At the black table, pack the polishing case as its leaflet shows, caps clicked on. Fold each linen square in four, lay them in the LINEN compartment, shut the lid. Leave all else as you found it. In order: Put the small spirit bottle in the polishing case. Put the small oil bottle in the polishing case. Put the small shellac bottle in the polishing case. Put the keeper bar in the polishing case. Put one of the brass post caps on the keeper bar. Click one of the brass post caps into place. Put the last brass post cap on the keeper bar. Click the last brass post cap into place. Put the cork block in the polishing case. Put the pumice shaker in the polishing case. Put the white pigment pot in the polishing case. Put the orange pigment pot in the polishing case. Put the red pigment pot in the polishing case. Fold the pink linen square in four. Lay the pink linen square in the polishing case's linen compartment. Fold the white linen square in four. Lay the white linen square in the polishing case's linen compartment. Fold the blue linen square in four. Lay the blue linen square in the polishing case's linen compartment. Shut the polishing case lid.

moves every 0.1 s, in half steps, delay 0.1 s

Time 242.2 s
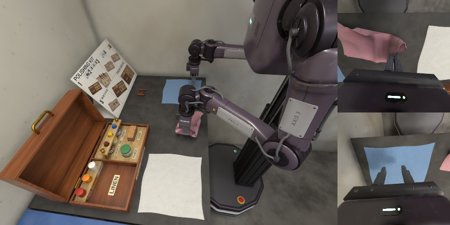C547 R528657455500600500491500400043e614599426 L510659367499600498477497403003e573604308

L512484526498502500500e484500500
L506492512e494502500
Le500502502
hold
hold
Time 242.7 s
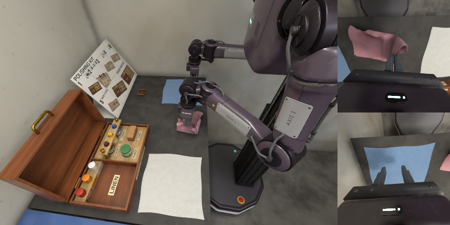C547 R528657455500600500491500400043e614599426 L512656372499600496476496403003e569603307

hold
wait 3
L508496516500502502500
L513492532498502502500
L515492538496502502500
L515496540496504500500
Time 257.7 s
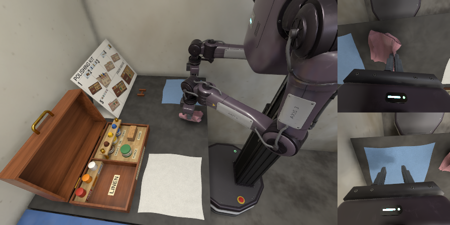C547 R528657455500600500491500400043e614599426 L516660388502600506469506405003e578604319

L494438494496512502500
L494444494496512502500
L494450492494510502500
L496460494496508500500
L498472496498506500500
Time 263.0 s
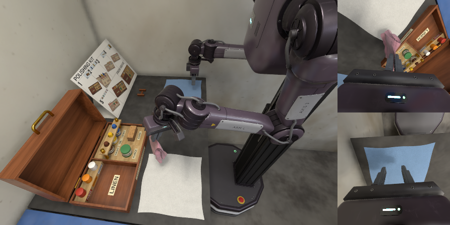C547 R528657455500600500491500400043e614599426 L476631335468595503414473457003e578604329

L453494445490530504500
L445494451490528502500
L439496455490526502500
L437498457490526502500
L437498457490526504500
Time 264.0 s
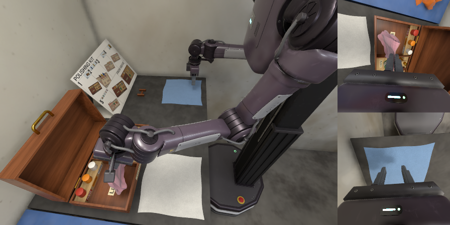C547 R528657455500600500491500400043e614599426 L441631309466594504407466511003e540600325

L426514501
L426518507500500502500
L440522507
L460524505
L478522504
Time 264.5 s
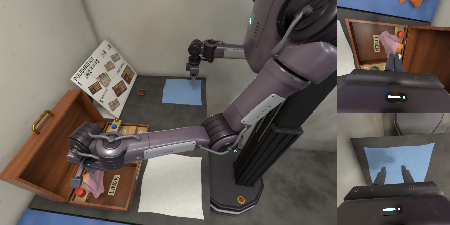C547 R528657455500600500491500400043e614599426 L423636310466594504407466513003e529594316

L490518504
L498512502
hold
L504498502
hold
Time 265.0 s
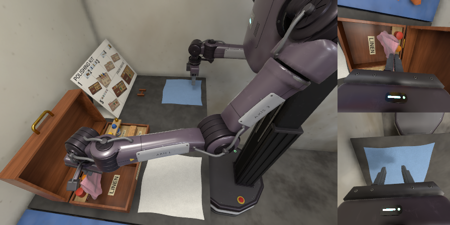C547 R528657455500600500491500400043e614599426 L419640310466594504407465513003e527593314

hold
hold
hold
hold
hold
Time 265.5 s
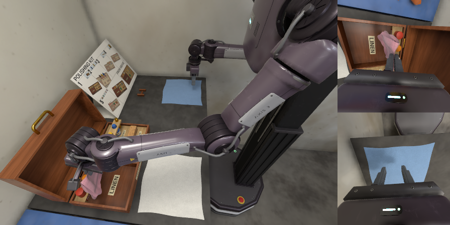C547 R528657455500600500491500400043e614599426 L420640310466594504407465513003e527593314

hold
hold
hold
hold
hold
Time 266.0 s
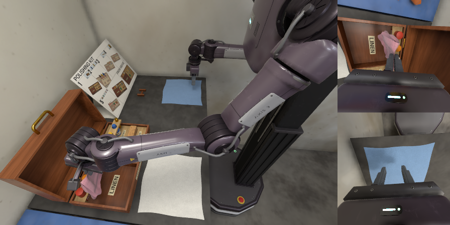C547 R528657455500600500491500400043e614599426 L420640310466594504407465513003e527593314

hold
hold
hold
hold
hold
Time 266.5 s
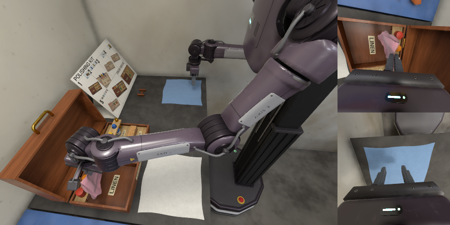C547 R528657455500600500491500400043e614599426 L420640310466594504407465513003e527593314

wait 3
L506504500
L508512502
L512518502
L514520502498498500500
L518522500
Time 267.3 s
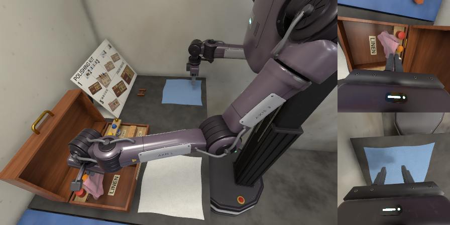C547 R528657455500600500491500400043e614599426 L421644310466594503407466512003e529594313

L522526500500500502500
L524528502
L526528500500502504500
L524524500
L524524500500500504500
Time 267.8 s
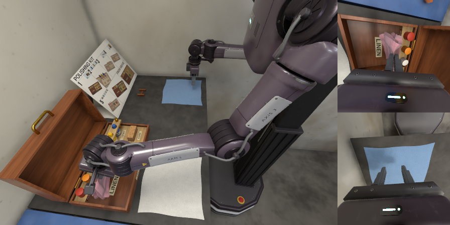C547 R528657455500600500491500400043e614599426 L426651310464593503408464512003e535597312

L522524500
L524524498500500504500
L524524498500500504500
L526524500500500504500
L526524500500500504500
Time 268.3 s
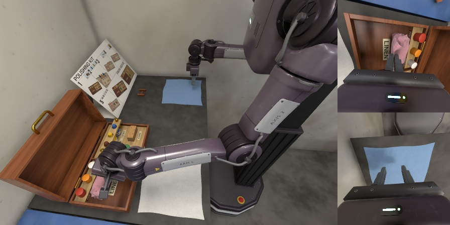C547 R528657455500600500491500400043e614599426 L433659309461592503409461512003e544600310

L528524497500500504500
L526520498500500504500
L524518498
L522516500
L520514500
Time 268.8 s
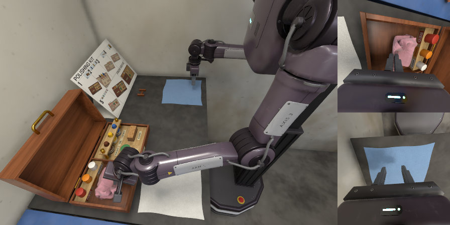C547 R528657455500600500491500400043e614599426 L439664309458591503410458512003e550602308

L516510500
L512506500
hold
L504500500
hold
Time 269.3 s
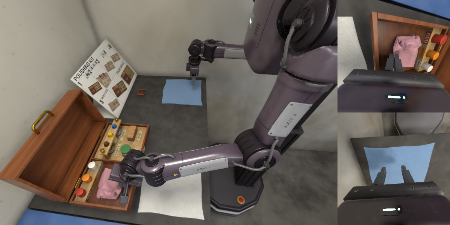C547 R528657455500600500491500400043e614599426 L442667309458591503410458512003e553602308

hold
hold
hold
L502496502
L502496504
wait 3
L502498500500500502511
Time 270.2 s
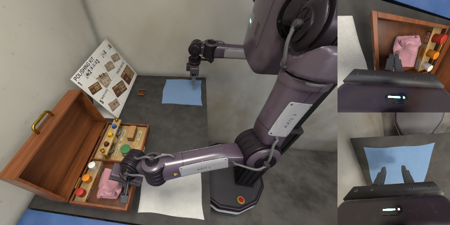C547 R528657455500600500491500400043e614599426 L442667309458591503410458512003e553602308

hold
L502498500500500500500
hold
hold
hold
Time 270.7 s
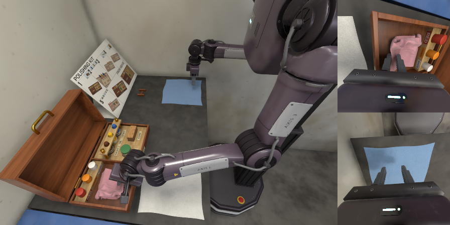C547 R528657455500600500491500400043e614599426 L442667309458591503410458512014e553602308

hold
hold
L504498502
L508498500
L510496500
L510494500
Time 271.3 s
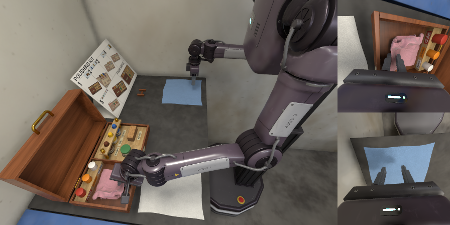C547 R528657455500600500491500400043e614599426 L443667309458591503410458512014e554602308

L512490500
L516484500
L516474500
L516468500
L516460500
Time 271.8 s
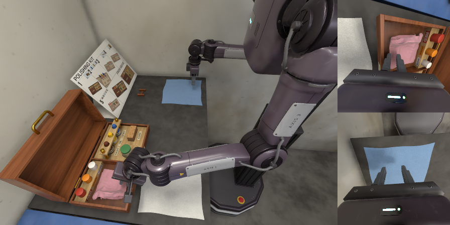C547 R528657455500600500491500400043e614599426 L447662308458591503410458512014e558603308

L516448500
L518454496500500496504
L520472488500500492500
L524484480500500486512
L530488473500500478500
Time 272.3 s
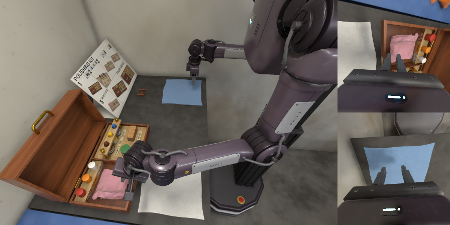C547 R528657455500600500491500400043e614599426 L451653306462592503408462512014e559604312

L531490469500500474517
L531496469497500472500
L533504469497498472504
L535508469498498474500
L533510471498498476503
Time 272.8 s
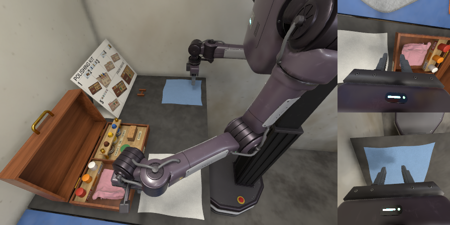C547 R528657455500600500491500400043e614599426 L460653297488599501401488512036e548603321

L528510476498498478500
L522508480498498482500
L516506486500498486500
L510502492500498492500
hold
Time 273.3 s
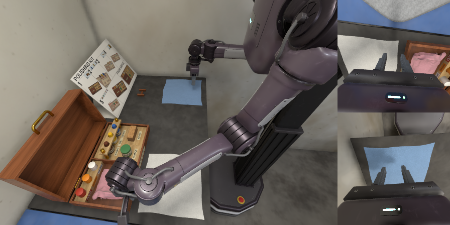C547 R528657455500600500491500400043e614599426 L465655292502600501401502510038e544602320

hold
hold
L502498502
L502498506 B500501501
L500498510500502500500 B500502501
L500498512 B500504502
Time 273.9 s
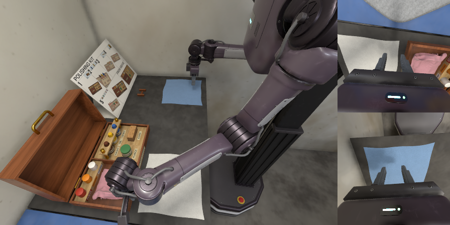C547 R528657455500600500491500400043e614599425 L465655292503600500401503510038e543601319

L500498514 B500505503
L500500518500502500500 B499506504
L498500522 B499507504
L498498526 B499509505
L497498528500502500500 B500509506
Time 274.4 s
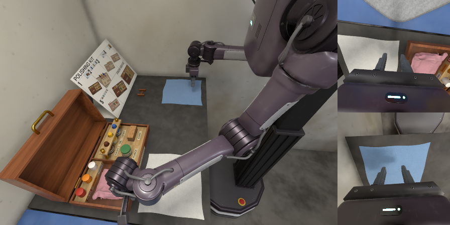C547 R527657450500600500493500400043e613599422 L465655292503600500401503510038e545602317

L497498530 B500510506
L495498534500504500500 B499511506
L495498538 B499512507
L497498540500502500500 B499513508
L497498542500504500500 B499514508
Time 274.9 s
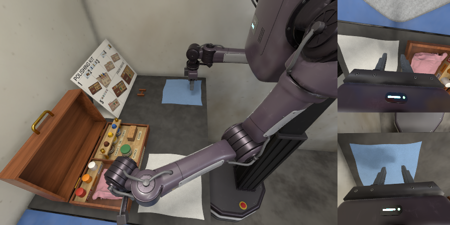C547 R524657442500600500495500400043e611599416 L465655292503600500401503510038e546602312

L495498544 B499514509
L495498546500504502500 B499515509
L495500548 B499516509
L495500548500504500500 B499516509
L495498548 B499516510
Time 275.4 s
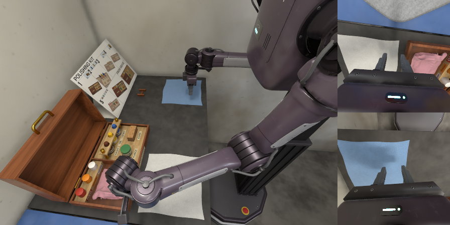C547 R521657432500600500498500400043e609599410 L465655292503600500401503510038e548602306

L493498550502504500500 B499516510
L493498552502504500500 B499516510
L493498552500504500500 B499517510
L495498552500504500500 B499517510
L495498550500504500500 B499517510
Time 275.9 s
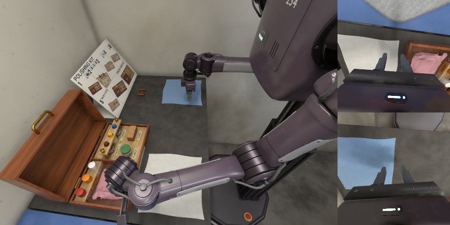C547 R518657419500600500503500400043e607599400 L465655292503600500401503510038e549602296

L495498550500504500500 B499516510
L495500548500504502500 B499516510
L495500548500504502500 B499516510
L495498548500504500500 B499516509
L495498546500504500500 B499515509
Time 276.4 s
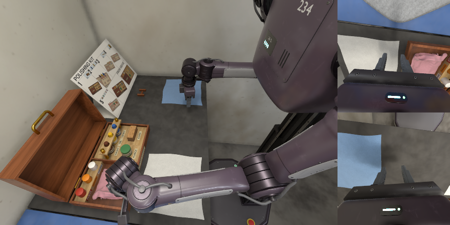C547 R516657407500600500506500400043e605599391 L465655292503600500401503510038e549601288

L495498542502504500500 B499514509
L495498542 B499514508
L495498540500502500500 B499513508
L497498536500504500500 B499512507
L497498534 B499511507
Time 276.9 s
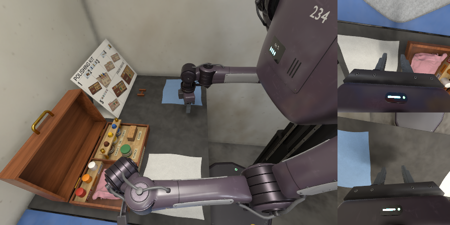C547 R514657398500600500509500400043e604599386 L465655292503600500401503510038e549600282

L497498532500502500500 B499510506
L499498528 B500509506
L498498524500502500500 B500508505
L498500522 B500507504
L498500518500502502500 B499506503
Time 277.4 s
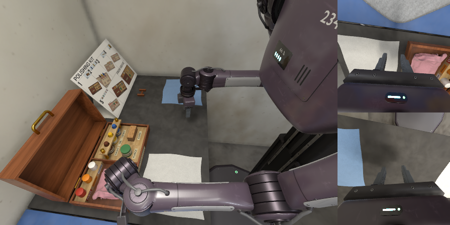C547 R513657392500600500511500401043e603599381 L465655292503600500401503510038e549599277

L500498514 B500505503
L502496510500502500500 B500504502
L500498508 B500503502
hold
hold
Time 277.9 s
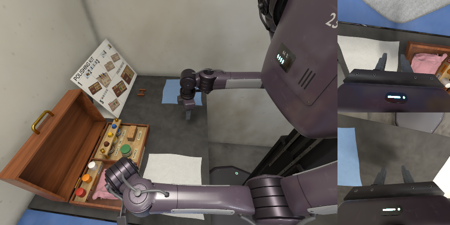C547 R513657388500600500512500401043e603599378 L465655291503600500401503510038e549599275

hold
R496500492500494502500
R488502480502486502500 L502500500
R477502470502478504500 L502502500
R471502463502472506500 L502502500
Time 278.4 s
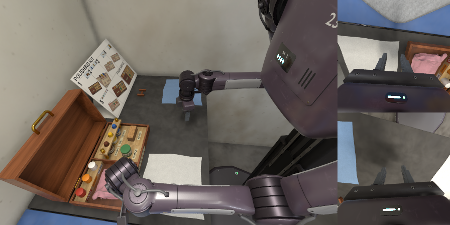C547 R511657386499600501519501402043e602600380 L465655292503600500401503510038e549599275

R467504459502470506500 L502502500
R467504461502470506500
R467502461502470506500 L504502500
R469502459502470506500 L504502500500500500503
R469504459502470506500 L502502500
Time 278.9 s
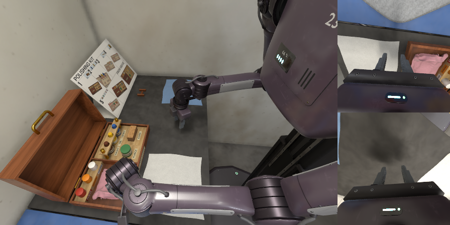C547 R500658374493600502549506413043e594602387 L465656292503600500401503510038e549599274

R467504459502470506500 L502502500
R467502459502470506500
R467502459502468506500 L502502500
R467500457500470504500 L502502500
R469500457500470500500
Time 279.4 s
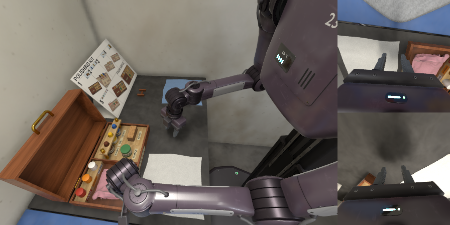C547 R492660364487599502570510429043e586604390 L465657292503600500401503510041e549599274

R471500457500470496500 L504502500
R471498457502470494500
R469496455502470492500 L502502500
R469498457500470492500 L502502500
R469498459500470492500 L502502500
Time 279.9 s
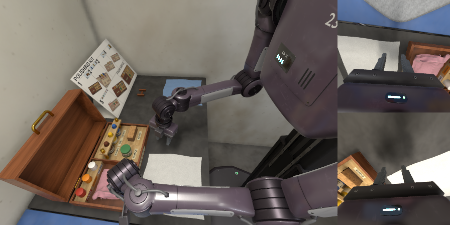C547 R482660350493600499589505454043e570605381 L465658292503600500401503510041e549599274

R471496459500470492500
R471496457500470492500 L502500500
R471498459502472494500 L502502500
R473498462500474494500
R477498468500478494497 L504500502
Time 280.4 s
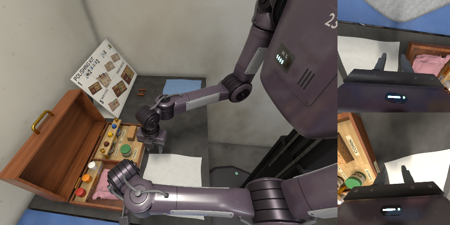C547 R473659339501600499598499480043e556603373 L465659292503600500401503510041e549599273

R484498476500484496497 L504500502
R490498484500488498497
R496498492500494500497
R500496498500498500500
hold
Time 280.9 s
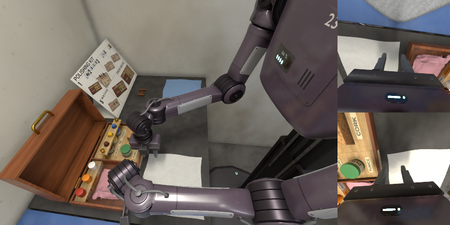C547 R470659335504600500599496490040e550601371 L466659292503600500401503510041e549599273

hold
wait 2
R502506500 L500506500
R500516500 L500514500
R500526502 L500524500
R502532502 L500532500
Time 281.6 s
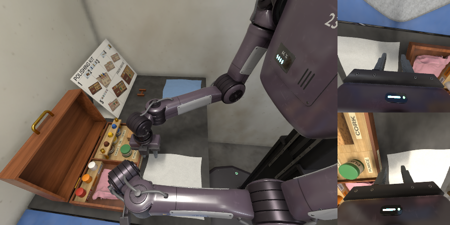C547 R470661335504600500599496490040e550601371 L465661292503600500401503510041e548599272

R502536500 L502538500
R500536500 L502536500
R502528500 L502526500
R502516502 L502516500
R502506502
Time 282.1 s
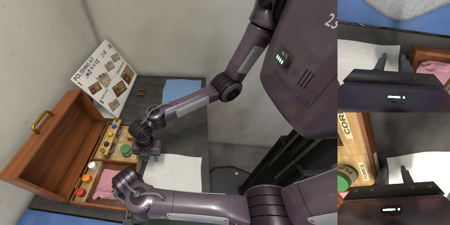C547 R470670335504600500599496490040e548601373 L465670292503600500401503510041e546598269

hold
hold
hold
L502500502
R502502500 L502504502
L502504500
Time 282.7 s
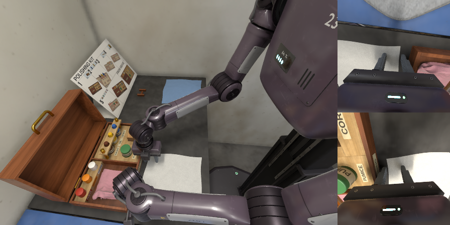C547 R470671335504600500599496490040e548600373 L465671292503600500401503510041e546598269

R504502500 L502504498
L502506500
R502504500
L504504500
R504506500
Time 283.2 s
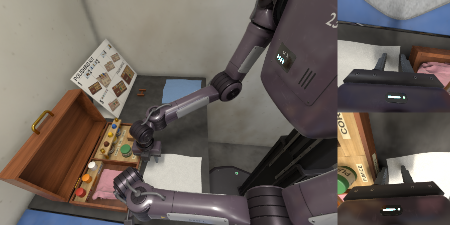C547 R470672335503600500599497490040e547600373 L465672292503600500401503510041e546598268

R504506500500500500496 L504504500500500498495
R506504500 L506504498
R508504500500500498492 L508504498500500498492
R510504500 L510504498500500498493
R514502500500500498492 L512504500500500498492
